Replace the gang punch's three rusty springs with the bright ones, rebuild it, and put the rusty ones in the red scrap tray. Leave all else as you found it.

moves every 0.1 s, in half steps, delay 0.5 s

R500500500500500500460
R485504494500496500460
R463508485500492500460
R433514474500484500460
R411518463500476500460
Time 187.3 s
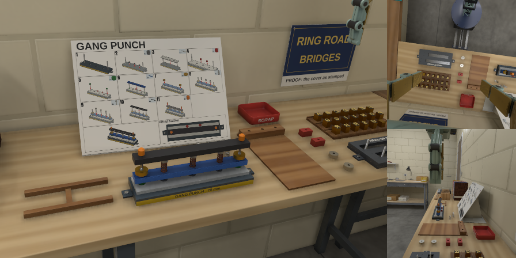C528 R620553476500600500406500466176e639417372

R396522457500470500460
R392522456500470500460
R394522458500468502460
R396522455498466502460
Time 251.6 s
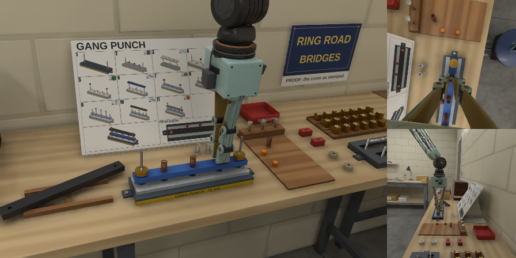C528 R520613434499600500534500406013e576444373

hold
R500494500
R500466500
R493436497
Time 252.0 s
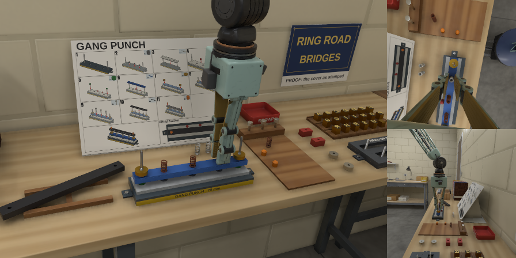C528 R520613434499600500534500406025e576444373

R466434487
R435460476500500498500
R425490473499500496500
R434506478
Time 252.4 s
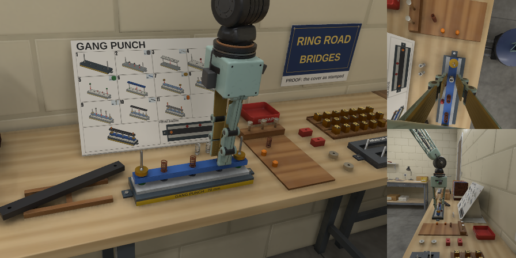C528 R520612434499600500534500406031e576443373

R457516486
R478520491
R493514497
hold
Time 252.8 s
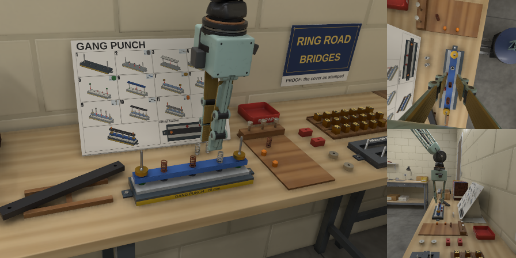C528 R511601431499600500534500406031e576439367

hold
hold
hold
R500520502
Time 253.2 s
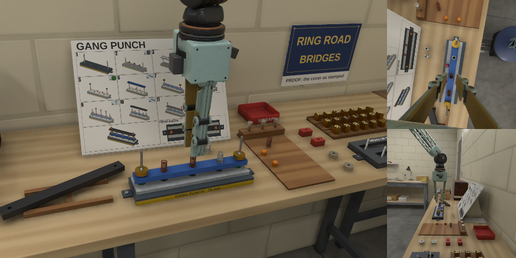C528 R504604428500600500534500406031e569443365

R500540502
R500548500
R502536498
R500518500
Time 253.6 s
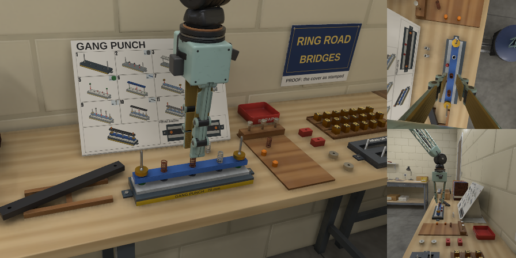C528 R504604428500600500534500406031e569443366

hold
hold
R502500500500500500468
hold
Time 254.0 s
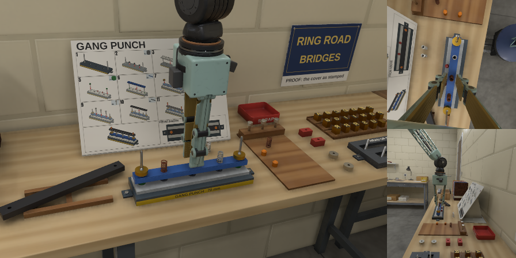C528 R504612428500600499534500406031e567447368

R500500500
hold
hold
hold
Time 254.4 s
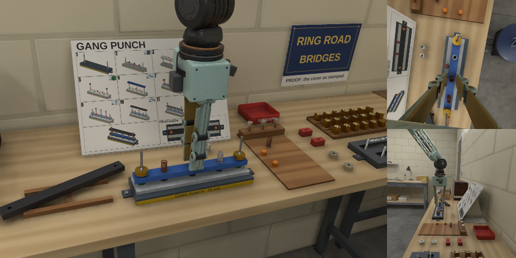C528 R504613428500600500534500406031e566448368

hold
hold
R500482500
R502462502
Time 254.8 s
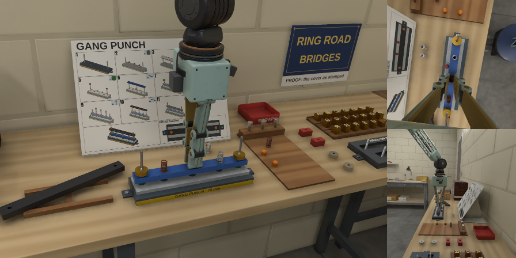C528 R504613428500600500534500406013e566448369

R514444514
R527444530
R549464553
R566484571
R577506581500500498500
R581514580
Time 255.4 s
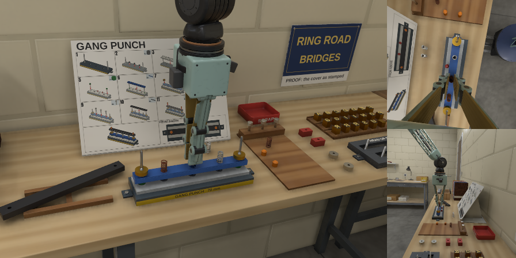C528 R504610428500600500534500406013e567446367

R583518576
R586518572
R589518565
R592518561
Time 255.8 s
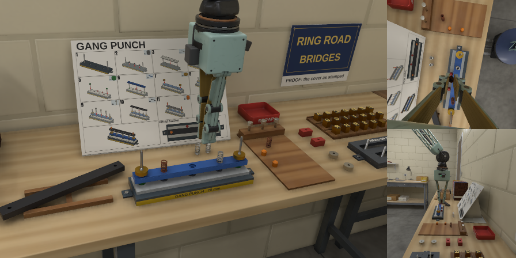C528 R513601438499600500534500406013e575442371

R596518556
R597518552
R594522546
R588526543
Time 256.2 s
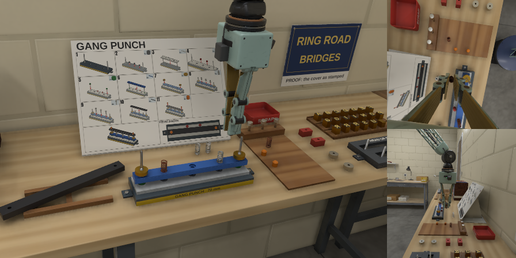C528 R530605455500600499534499406013e584445381

R570532534
R552536524
R530532513
R513526506
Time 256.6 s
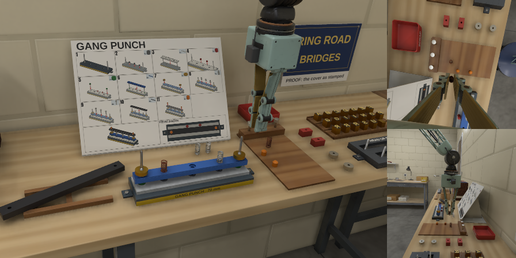C528 R550609467499600499534499406013e595447390

R502512500
hold
hold
R500500500
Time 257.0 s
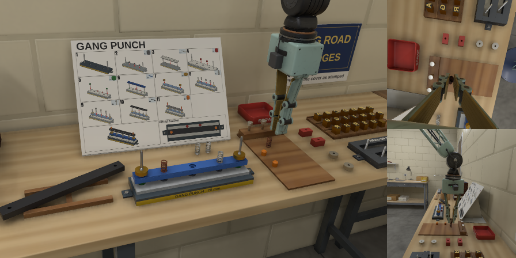C528 R565615475499600499534500406013e603450397

hold
hold
R500512500
R500524500
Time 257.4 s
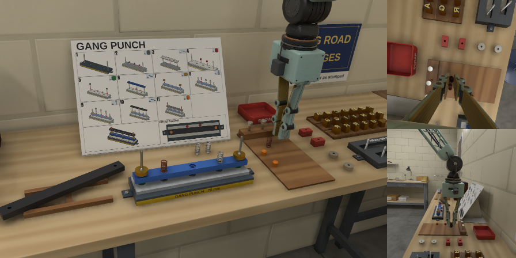C528 R567618475500600500534500406013e603452398

R500528500
R500520500500500500518
R500510500
hold
hold
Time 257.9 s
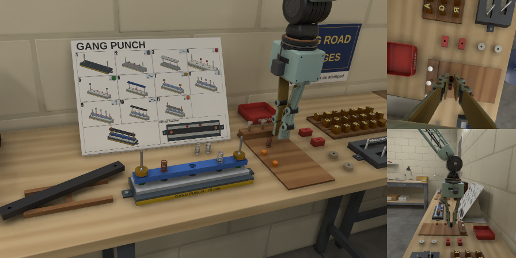C528 R567619475500600500534500406013e602452399

hold
hold
hold
hold
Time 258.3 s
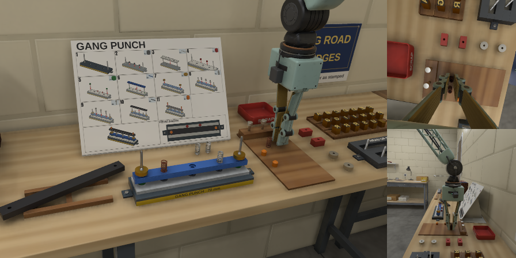C528 R567623475500600500534500406013e602455400

hold
hold
R500464500
R494432499
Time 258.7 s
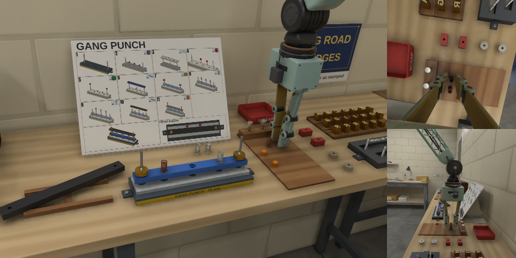C528 R567624475500600500534500406031e602455400

R460426492
R423456486
R398482479
R391492476
R387500477
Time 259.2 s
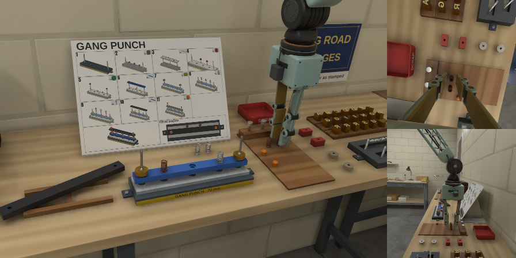C528 R567619476500600500534500406031e602454399

R387504477
R391506478
R400510479
R416516483
